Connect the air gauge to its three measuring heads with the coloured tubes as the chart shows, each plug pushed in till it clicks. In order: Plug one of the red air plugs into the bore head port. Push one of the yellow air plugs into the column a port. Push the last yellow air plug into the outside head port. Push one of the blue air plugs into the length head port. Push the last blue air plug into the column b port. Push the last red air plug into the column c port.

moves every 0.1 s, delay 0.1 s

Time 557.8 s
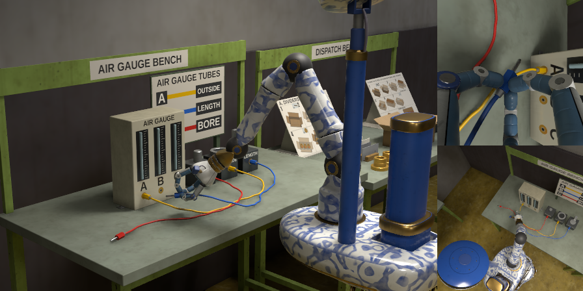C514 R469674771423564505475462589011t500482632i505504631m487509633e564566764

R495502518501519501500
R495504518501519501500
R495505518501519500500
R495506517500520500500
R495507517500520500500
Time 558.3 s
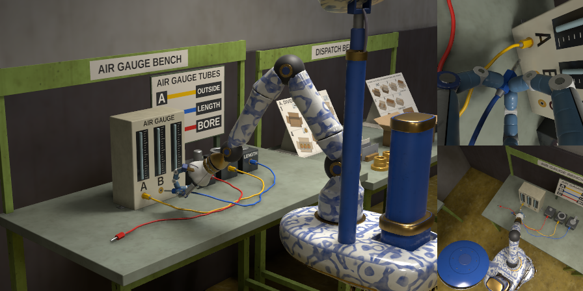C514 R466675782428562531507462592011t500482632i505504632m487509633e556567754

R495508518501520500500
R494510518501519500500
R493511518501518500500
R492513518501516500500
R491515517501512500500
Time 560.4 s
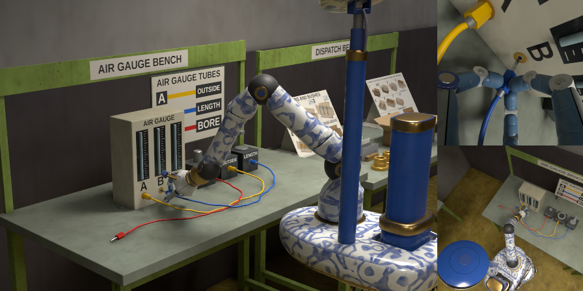C514 R460683799444553564549459577011t500482632i506504632m487509633e537581746

R498500502
R498500502
R497499503
R497499503
R496500504
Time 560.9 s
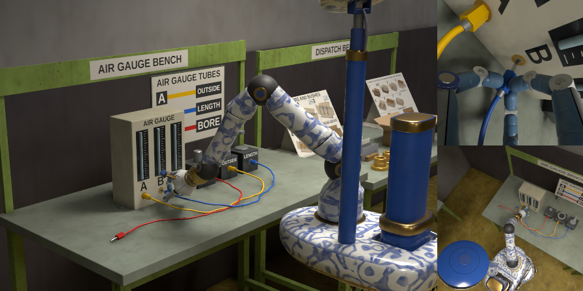C514 R458683800444553564549459577011t500482632i505504632m487509633e537581747

R496500504
R496500504
R497499503
R498499502
Rt500506496i499499500
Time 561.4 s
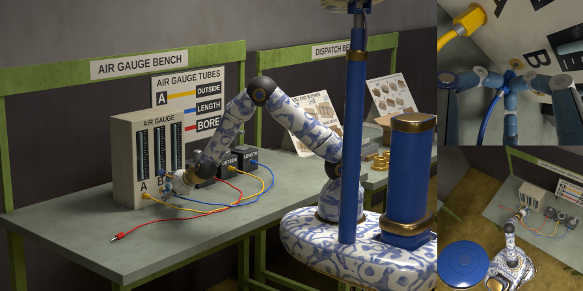C514 R457683801444553564549459577011t500482632i505504632m486508633e536582747

Rt500507496m509492492
Ri498498499
Rt500509494i495497497m512490489
R498500502t500515490i487492489m519485481
Rt500521484i480488479m525482471
R498499502m526482471
R497499503i480488481
R496499504t500522482i483490487m527483470
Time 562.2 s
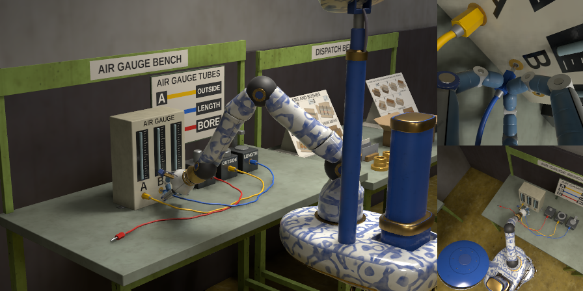C514 R457684802444554563549459577008t500482633i502501626m485507633e536582747

R494499506t500522481i487493493
R494499506t500523480i490494496m528483469
R493499506i491495498m528483468
Rt500523479i493496500
Rt500521483i486491488m528486473
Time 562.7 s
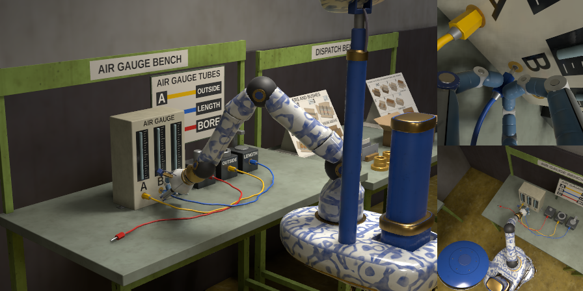C514 R456684802444554563548459578008t500482633i499500624m485507633e536583748

hold
hold
R497501504504500503500t500512492i493496495m516491488
R499502502506499505500t500500499i501500502m500499500
R500504499509498507500t500499500i502501503m499500500
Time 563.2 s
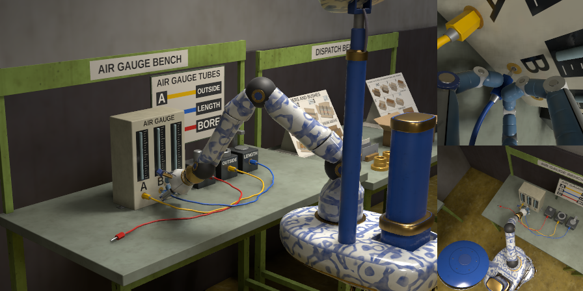C514 R455683803442550564549458576010t500481634i497499621m485507634e535584748

R502507497511497509500t500498500i503501503m498501500
R503508495511497509500t500498500i504502503m497501500
R502508495509497508500t500497500i503501502m497501500
R501507497506498505500t500495499i513507505m493504499
R500505498t500498499i517508507m494504498
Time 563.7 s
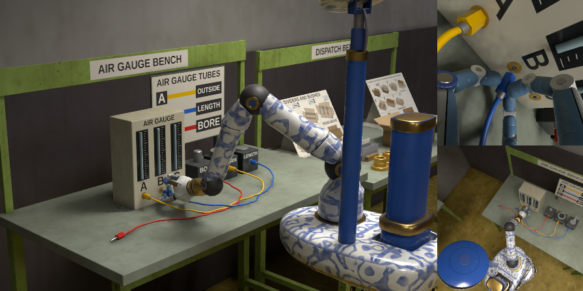C514 R457685801434532568551453572018t500478633i505505625m481509634e530590748

Ri519509508m497503499
Rt500501500i514507506m501500500
Rt500506500i501500503m503499500
R501500501500497500500t500507500m505498500
R501500502500495499500m505498500
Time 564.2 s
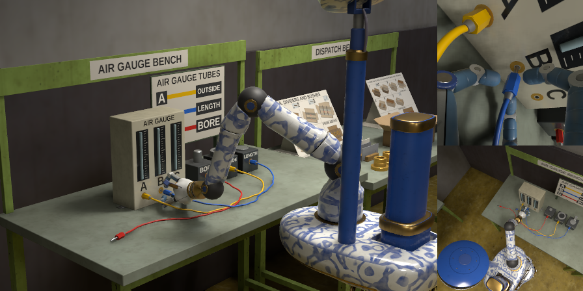C514 R456686801433531567550453572027t500481633i520511633m480511633e530591748

R502499503499494499500t500504500i495497499m505498500
R502499502499495499500t500503500i495497499m504497500
R501499501499496500500i495497500m504497500
R500499501500498500500t500501500i495498500m504497500
R500500501500499500500t500498500i495498500m501500500
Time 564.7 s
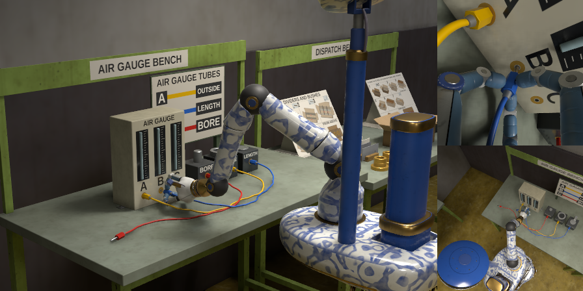C514 R457685802428533561544453576015t500485633i514508633m486508633e531589751

Ri495498500
Rt500504497i494497496m507497496
R499499500499501499500t500512492i487492488m515491488
R498499500499503499500t500517489i481489482m521488482
R497500500499503499500t500515490
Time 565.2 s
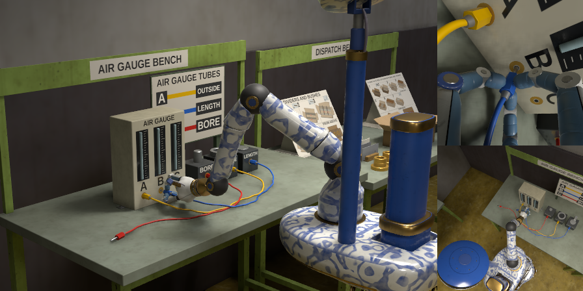C514 R456685802429533562545453576012t500486632i512507632m487507632e531589751

R495501503499502499500t500515490i480489481m520488483
R493501506499502499500t500516488i478487478m522487480
R491501509t500518487i476486476m524486478
R490501509t500519486i475485474m525486476
R490501510499500499500i475485475
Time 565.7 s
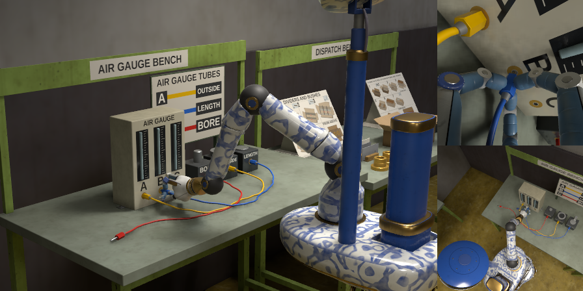C514 R454685803431534564547453575012t500487631i512507631m487507631e531590751

R488501511i476486477
R489501511
R492501508
hold
R495501505
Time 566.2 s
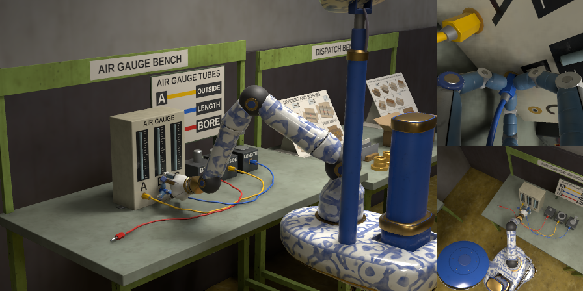C514 R452685805431535564546453575012t500487631i512507631m487507631e530590752

R498501502
R500501500e500499495
R501501499
R502501499t500519486i475486476m525485476
R502501499
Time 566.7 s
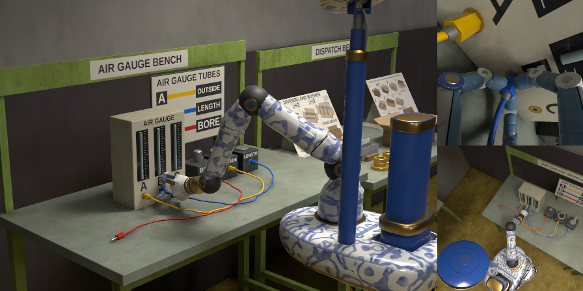C514 R453685805431535564547453575012t500487631i512507632m488507632e530590750

Ri475485474
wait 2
R501500499t500510493i485492488m514491489
Rt500501500i499500500m501500500
Rt500499500i501500500m499500500
R502500498t500498500i501501500m499500500
R503499498t500498499i502501500m499500499
R503498497t500498499i503502500m499500499
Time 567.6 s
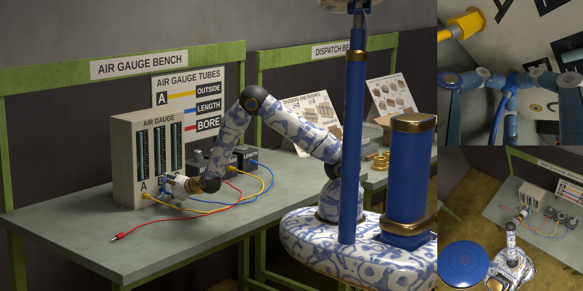C514 R453685804432535564546453575016t500484632i513508633m486509633e531590750

R503496496t500491501i508504500m493504499
R505494496t500490501i508505500m491505500
R507490494t500493500m490505499
R507486492t500497500m496502500
R503478490500497499500
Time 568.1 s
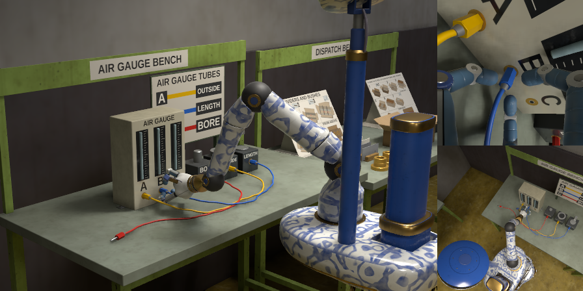C514 R456681801431535564546453576036t500475632i522513633m476514632e534585748

R498472487499494498500m502499501
R495475484497490494500
R493481481495486491500
R493488481495485489500
R493494481494485489500
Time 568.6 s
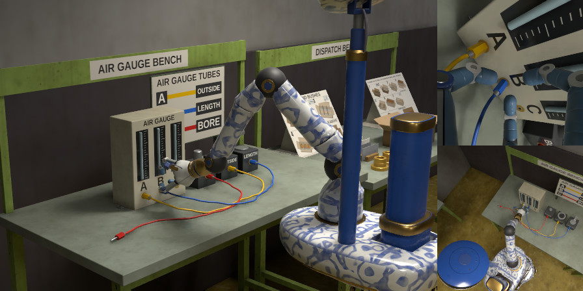C514 R453670792426547548525454585035t500474633i522513633m478513633e545574748

R492497481494484488500
R492498482494484488500
R493498481495484489500
R492499480496484489500
R491499479496483490500
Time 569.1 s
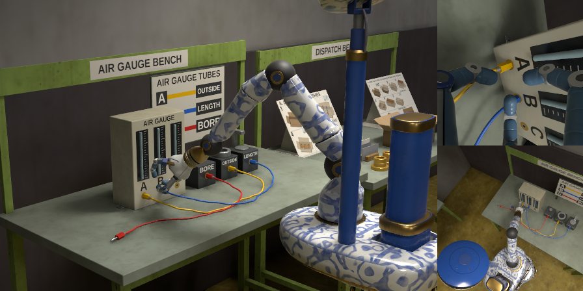C514 R449670781428565522492460591035t500474633i522513633m478513633e551570753

R491499478497482490500
R491499477498482491500
R490500475498482492500
R489500474498481494500
R489500473499481495500
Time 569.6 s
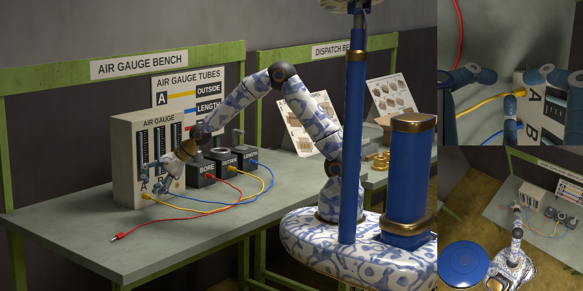C514 R445670768435576498457466584035t500474633i522513633m478513633e552574765

R489500472500480496500
R488502471499480497500
R488505473498480499500
R489507472498480501500
R489509471497481503500
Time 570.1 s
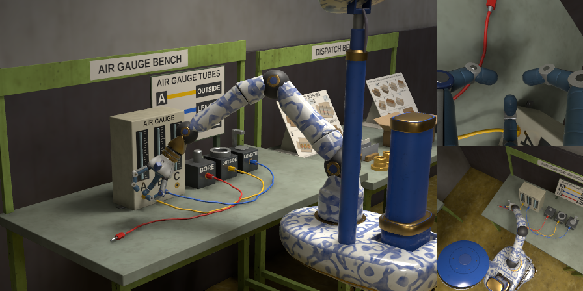C514 R439672752443579475429469564035t500474633i522513633m478513633e547584775

R489510472496481505500
R489512473495482506500
R490514474495482507500
R490517474496484506500
R491518476497486504500
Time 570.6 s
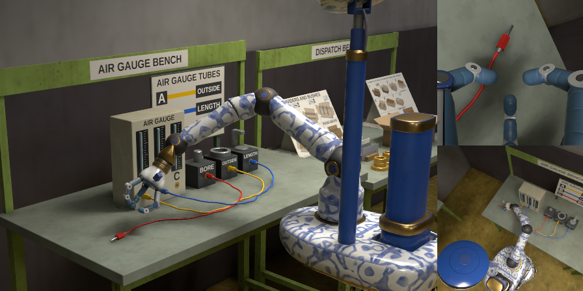C514 R434678737448571452415465541035t500474633i522513633m478513633e540601785

R493516481499489502500
R495512487500493501500
R498507494
hold
hold
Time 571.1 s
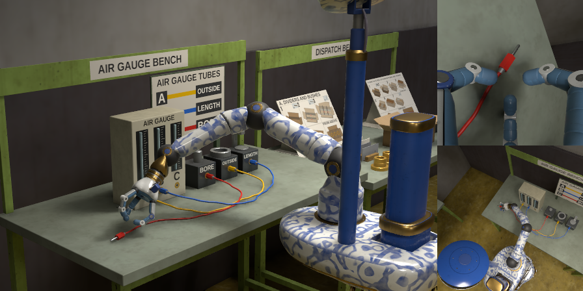C514 R432684731452570446412464531035t500474633i522513633m478513633e535610784

hold
hold
hold
R500499500
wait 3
R498501497500498500500
R495503494500495500500
R491505489500491500500
R489507486500489500500
